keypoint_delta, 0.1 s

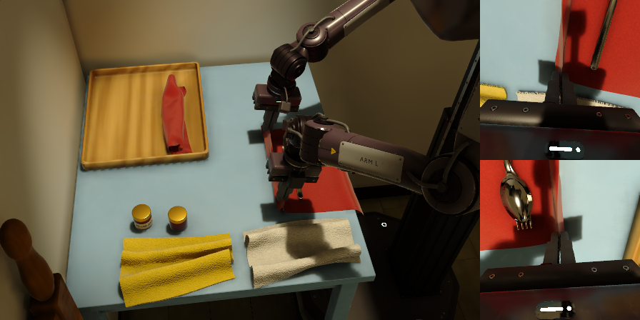R 73 996 990, -19 98 -2, -97 -19 -12, 2. L 99 996 763, -19 98 -3, 97 20 11, 2. Base. Camera 1039, 0 75 66, 100 0 0

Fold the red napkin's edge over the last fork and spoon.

R528499503475496497468488496 L529500503475496498468488497 B500500500
